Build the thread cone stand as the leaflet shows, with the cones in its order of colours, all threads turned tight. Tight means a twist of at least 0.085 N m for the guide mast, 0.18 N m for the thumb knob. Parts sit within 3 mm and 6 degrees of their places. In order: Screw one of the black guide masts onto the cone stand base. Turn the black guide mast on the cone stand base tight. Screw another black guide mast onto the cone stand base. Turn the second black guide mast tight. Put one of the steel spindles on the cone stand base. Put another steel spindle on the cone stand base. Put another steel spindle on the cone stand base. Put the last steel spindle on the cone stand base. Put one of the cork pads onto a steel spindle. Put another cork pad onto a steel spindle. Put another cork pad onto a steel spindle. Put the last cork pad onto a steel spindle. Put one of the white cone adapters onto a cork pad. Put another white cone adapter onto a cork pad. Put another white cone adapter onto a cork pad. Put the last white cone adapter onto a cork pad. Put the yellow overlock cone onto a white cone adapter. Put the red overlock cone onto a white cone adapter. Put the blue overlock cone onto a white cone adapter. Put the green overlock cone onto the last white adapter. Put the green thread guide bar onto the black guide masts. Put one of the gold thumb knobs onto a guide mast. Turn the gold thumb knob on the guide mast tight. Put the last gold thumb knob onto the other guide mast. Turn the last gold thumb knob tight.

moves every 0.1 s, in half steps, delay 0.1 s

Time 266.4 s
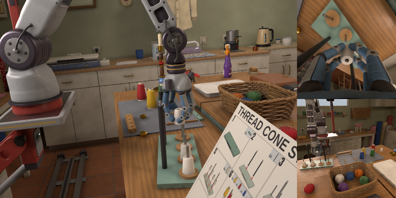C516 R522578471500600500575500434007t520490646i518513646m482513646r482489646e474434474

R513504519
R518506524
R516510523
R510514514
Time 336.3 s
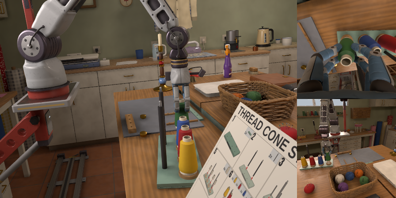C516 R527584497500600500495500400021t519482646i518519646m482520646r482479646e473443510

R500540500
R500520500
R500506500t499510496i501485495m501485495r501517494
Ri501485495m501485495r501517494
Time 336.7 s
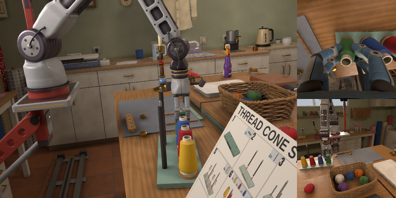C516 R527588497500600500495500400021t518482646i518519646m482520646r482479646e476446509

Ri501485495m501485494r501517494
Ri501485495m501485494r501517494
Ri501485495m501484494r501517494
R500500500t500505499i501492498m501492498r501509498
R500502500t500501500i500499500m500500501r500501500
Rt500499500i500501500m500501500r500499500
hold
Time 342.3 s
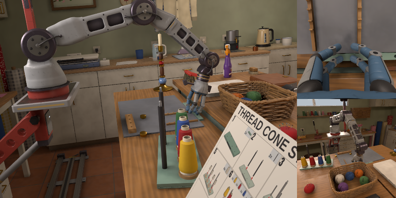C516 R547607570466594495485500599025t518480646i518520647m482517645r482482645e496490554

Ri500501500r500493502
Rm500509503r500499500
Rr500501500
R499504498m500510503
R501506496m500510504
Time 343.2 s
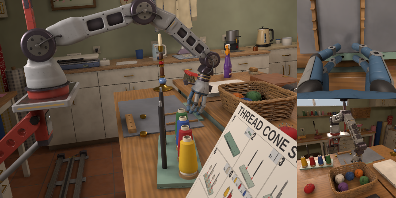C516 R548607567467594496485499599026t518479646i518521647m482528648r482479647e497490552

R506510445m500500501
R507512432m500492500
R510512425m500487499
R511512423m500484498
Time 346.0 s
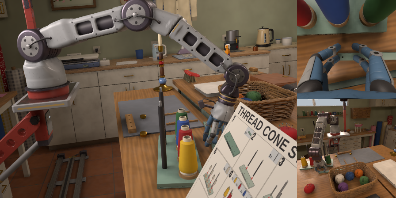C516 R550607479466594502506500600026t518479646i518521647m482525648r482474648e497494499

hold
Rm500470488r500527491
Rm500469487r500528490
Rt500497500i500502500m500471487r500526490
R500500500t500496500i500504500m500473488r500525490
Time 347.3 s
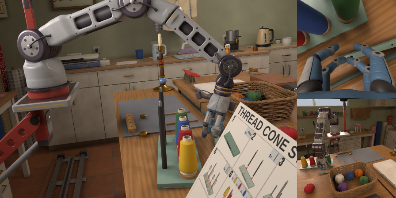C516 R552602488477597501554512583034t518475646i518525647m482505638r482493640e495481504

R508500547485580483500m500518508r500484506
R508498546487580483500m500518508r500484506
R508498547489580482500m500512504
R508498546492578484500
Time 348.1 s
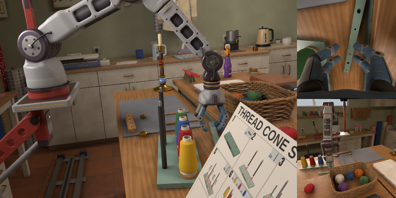C516 R555602504499600500600501499034t518475646i518525647m482525647r482475647e492470513

R500500508499512498500
hold
R500500500500502500500
hold
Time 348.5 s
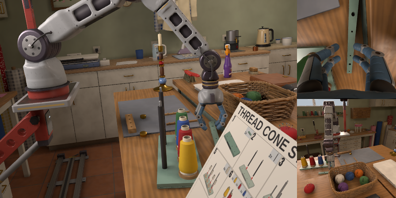C516 R555602505500600500600500493034t518475646i518525647m482525647r482475647e492469514

hold
hold
R504502501t500503500i500496500m500496500r500503500
R508506500500502500500t500502499i500497499m500496499r500503499
R516516500500506500500t500506499i500491498m500491498r500509498
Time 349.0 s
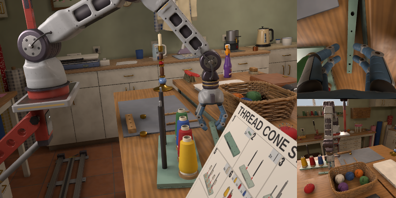C516 R556602505500600500600500492030t518477646i518523647m482523647r482477646e492470514

R521524501500508500500t500502500i500498500m500498500r500502500
R517538502500506500500t500502500i500497500m500497500r500503500
R506542500t500506499i500491498m500491498r500508498
R502534499t500500501i500502501m500502501r500499501
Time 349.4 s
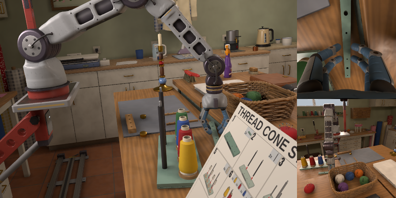C516 R559609505500600500599500488020t518481646i518517646m482517646r482482645e495477514

R500518500i500504501m500504501
Ri500507502m500508502r500494502
Ri500507502
Ri500508502m500501500r500499500
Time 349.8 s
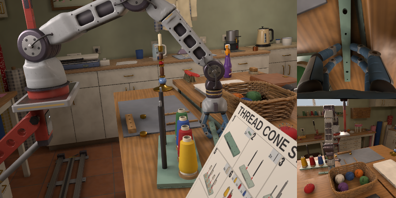C516 R559611505501600500599499488021t518480647i518516646m482521647r482479647e495478514

R502506499i500509502
hold
R500504500i500509501
R496504501
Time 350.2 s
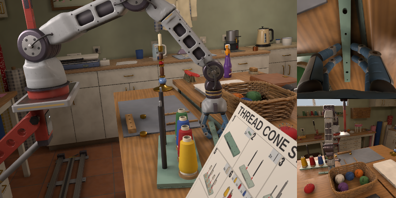C516 R559611505501600500599499488024t518479647i518519647m482521647r482479647e495478513

R494502502499496502500i500508501
R490502503499494502500
R488500503i500504500
R490500501501496502500
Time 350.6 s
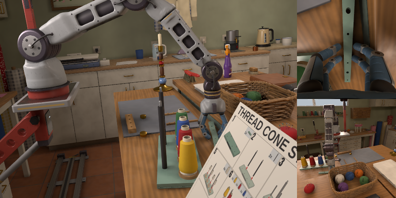C516 R557611506501600500600499491031t518479647i518527647m482522647r482479647e495477514

R494502500i500499500
Ri500498500
Ri500496500
Ri500495499m500499500
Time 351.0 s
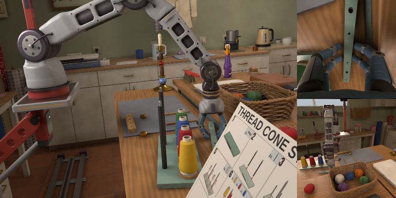C516 R556611506501600500600500492031t518479647i518526647m482522647r482479647e495477514

Ri500495499
Ri500495499
Ri500497500
Rt500499500
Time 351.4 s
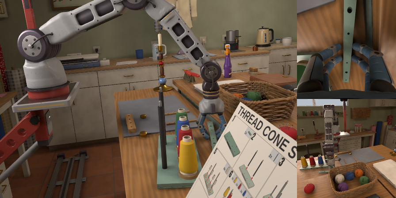C516 R556611506500600500600500492026t518479647i518521647m482521647r482479647e495477514

hold
Rt500504500i500497500m500497500r500503500
Rt500505500i500495500m500495500r500505500
Rt500505500i500499500m500495500
Rt500505500m500495500r500502500
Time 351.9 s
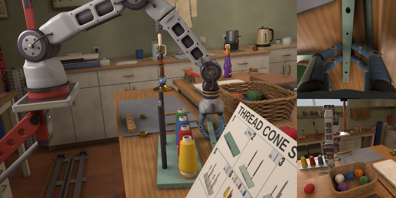C516 R556611506500600500600500492020t518484647i518520647m482518647r482482647e495477514

Rt500504499i500493498m500494498r500506498
Rt500514494i500477491m500479491r500521491
Rt500523487i500464481m500466480r500534481
Rt500527485i500461477m500462477r500538477
R500498500r500537478
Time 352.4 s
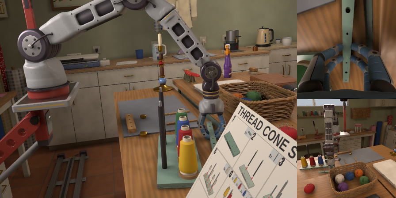C516 R556611506500600500600500492015t518486646i518517646m482516646r482484646e495477514

R500492500i500462478
R500478500
R500454500
R498426501
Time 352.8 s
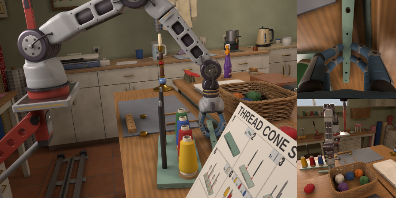C516 R556607506500600500600500492015t518486646i518517646m482516646r482484646e494474514

R495396497
R487382491
R477378481
R461386469
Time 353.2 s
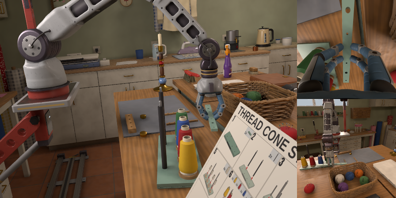C516 R554585504501600500600499492015t518486646i518517646m482516646r482484646e485457514

R443396457
R426408447
R416416439501498502500
R410420432
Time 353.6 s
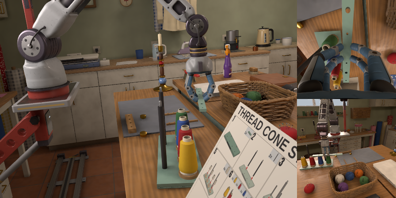C516 R540566494501600500600499493015t518486646i518517646m482516646r482484646e471440510

R405424430
R403426428
R403428428
R405434428499498502500
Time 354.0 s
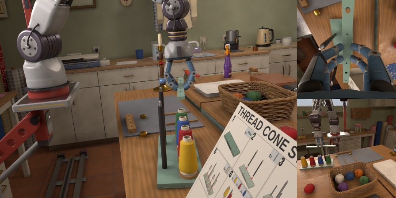C516 R521551479501600501600499493015t518486646i518517646m482516646r482484646e453427505

R408442431
R418462441
R436492453
R458518467
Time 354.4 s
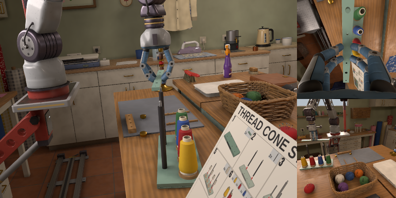C516 R504543467500600500600500494015t518486646i518517646m482516646r482484646e441420503

R479534483
R492532492
R498524499
R498510501
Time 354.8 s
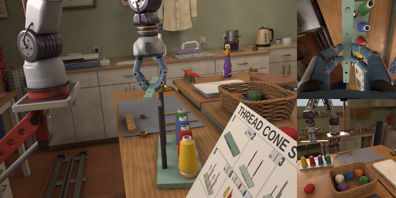C516 R501549465500600500600500494015t518486646i518517646m482516646r482484646e442422500

hold
hold
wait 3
R508500498500498500500
R514502498499496498500
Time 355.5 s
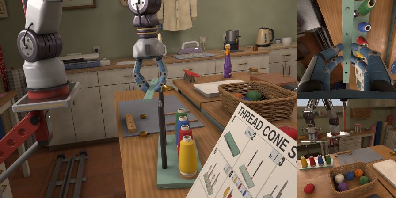C516 R502550465500600500600500495015t518486646i518517646m482516646r482484646e443422500

R527504499501494498500
R531506500501492498500
R526510497
R512512499500496500500
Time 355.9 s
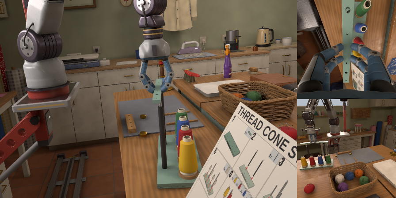C516 R507551465501600501600499499015t518486646i518517646m482516646r482484646e446424499

R506514498
R502516499
R500518500
R500520500
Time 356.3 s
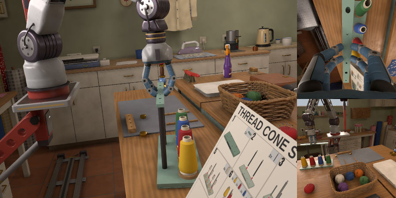C516 R508554465501600500600499500015t518486646i518517646m482516646r482484646e448426498

R500518500
R500510500
R500504500
hold
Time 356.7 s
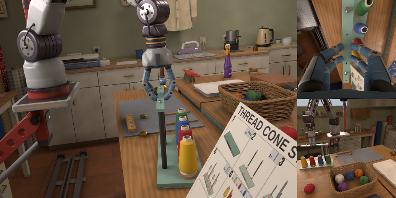C516 R508557465501600500600499500015t518486646i518517646m482516646r482484646e449427497

hold
R500502500t500520490i500470485m500470485r500528486
Rt500507497i500489496m500489496r500510496
R500504500t500499500i500500501m500500501r500500501
Ri500501500m500501500r500499500
hold
R500502500t500500499i500500499m500500499r500500499
R500498500t500497500i500502500m500502500r500498500
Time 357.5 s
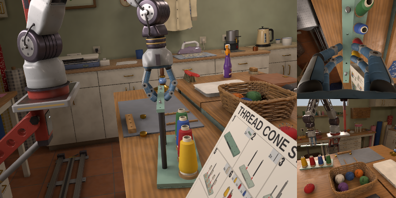C516 R508557465501600500600499500020t518484646i518520646m482518646r482482646e450427497

R500490500t500492500i500506500m500507500r500493500
R498466501t500491500i500507500m500508500r500492500
R499442502t500495500i500504500m500505500r500495500
R495420512500496500500i500501500
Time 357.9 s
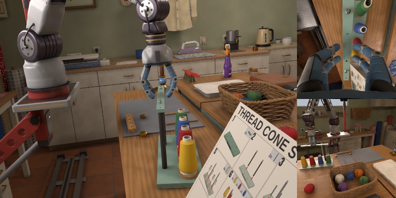C516 R507551465501600500600499500035t518475646i518526647m482525646r482475646e446424499

R492414525499492502500i500499500
R482428548499484502500
R474454573501476502500
R465488596501466502500
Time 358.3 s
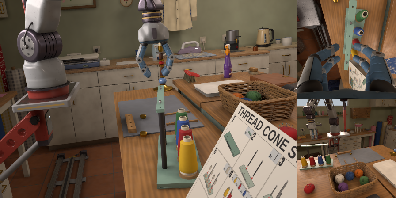C516 R504537474500600500599500510034t518475646i518525646m482525646r482475646e437417507

R462512607500460500500
R462536609500456500500
R462548601502456499500
R467568589502454501500
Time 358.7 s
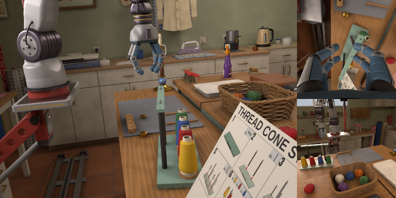C516 R496544497500600500591500542034t518475646i518525646m482525646r482475646e432414516

R471582578502454501500
R477600564501456502500
R481610553500456500500
R486622543500456500500
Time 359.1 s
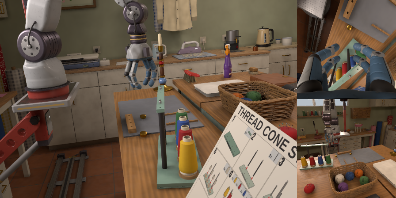C516 R491561508499600500576501565034t518475646i518525646m482525646r482475646e443418518

R487628538502456499500
R488632534502456499500
R489626530499460498500
R491606523499470498500
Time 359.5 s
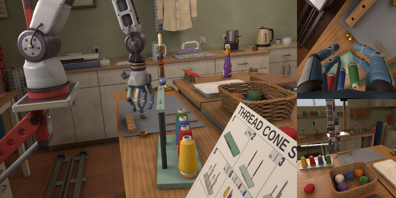C516 R489587515500600500553500585034t518475646i518525646m482525646r482475646e465433518

R493580514500478500500
R498548507
R501524504
R500508500
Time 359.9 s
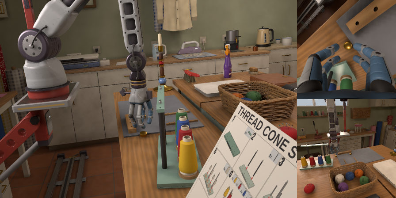C516 R488599517499600500544500590034t518475646i518525646m482525646r482475646e475443519

hold
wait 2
R501502502500498500500t500502500i500497500m500497500r500502500
R501508504i500495499m500496499r500504500
R500524506500496500500t500510497i500485495m500485495r500515496
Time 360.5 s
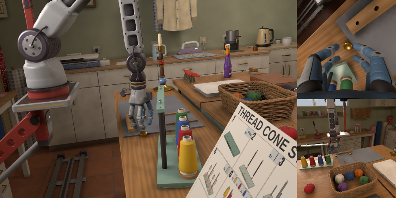C516 R488600517500600500544500590031t518476646i518524646m482524646r482476646e476443519

R500538506t500501500i500499500m500499500r500501500
R499544504t500503499i500496499m500496499r500505499
R501538502t500496502i500506503m500506503r500494502
R500524500
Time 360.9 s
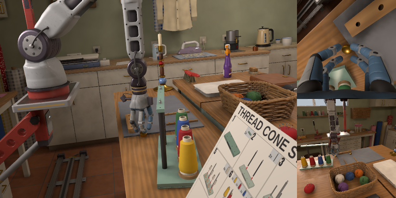C516 R488607518499600500543500590021t518481645i518517645m482518645r482482645e481450519

R500512500499500498500
R500504500i500502500
Ri500502500
hold
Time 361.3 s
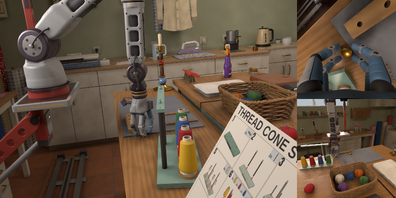C516 R488609518500600500543500590026t518478647i518520646m482522647r482478646e482452519

Ri500503501
hold
Rt500504500i500499501m500496500r500503500
Rt500505500i500497501m500494500r500504500
Rt500505500r500504500
Rt500505500i500496501m500494500r500504501
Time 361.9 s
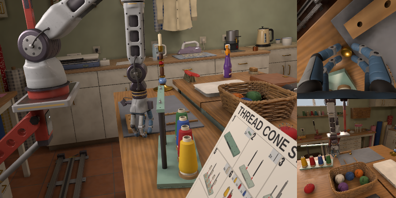C516 R488609518500600500543500591022t518482647i518520646m482518647r482481646e482452519

Rt500505500i500495500m500494500r500504500
Rt500505500i500495500m500494500r500505500
Rt500504500i500494500r500506500
Rr500505500
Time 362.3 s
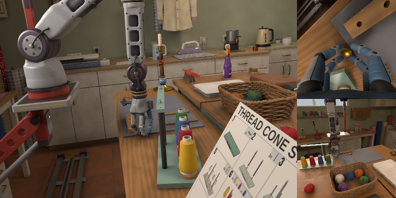C516 R488609518500600500543500590012t518488647i518517647m482511647r482486647e482452519

Ri500495500
Ri500495500r500501500
Rt500504498i500495498m500493497r500506497
Rt500508497i500491496m500488495r500512495
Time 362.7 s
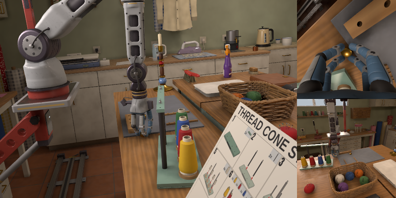C516 R488609518500600500543500590008t518489647i518513646m482511647r482488647e482452519

Rt500509496i500490495m500486494r500513494
R499500498t500507497i500492497m500490495r500510496
R500496494t500505498i500495498m500492497r500506498
R501494489i500494498r500507498
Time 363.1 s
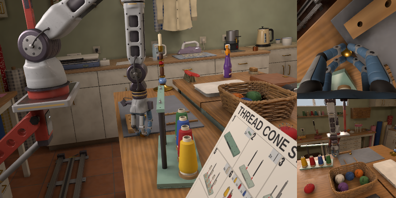C516 R488609518500600500543500591002t519492646i518510645m482507645r482492645e482452518

R501496489i500495498
R501498489t499503499i500497499m500494498r500505498
R502498491m500495498r500504498
R502498491t499502499i500499499m500496498r500502499
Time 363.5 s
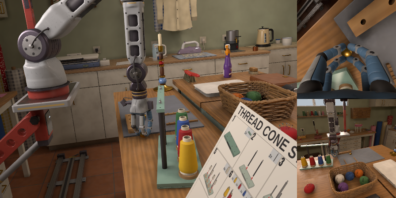C516 R488609516500600500543500590002t519492646i518510645m482507646r482492645e482451516

R502498491t499502499i500499499
R502498491i500499500m500497499r500502500
R502500491
R501502489i500498500r500503499
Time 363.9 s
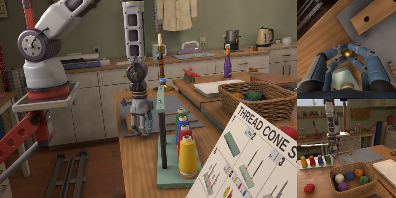C516 R489608514500600500543500590003t519492646i518511645m482508646r482492646e481451515

R501504489r500502499
Rt500501500i500499500m500497499r500501499
R501502498i500500501
Rm500498499r499500500
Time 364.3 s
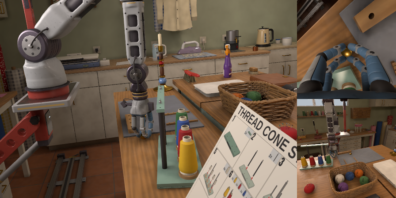C516 R489609513500600500543500591004t519491646i518511646m482508647r482492646e482452514

Rt499501500
hold
hold
Rt499499500i500502500m500501500r500499501
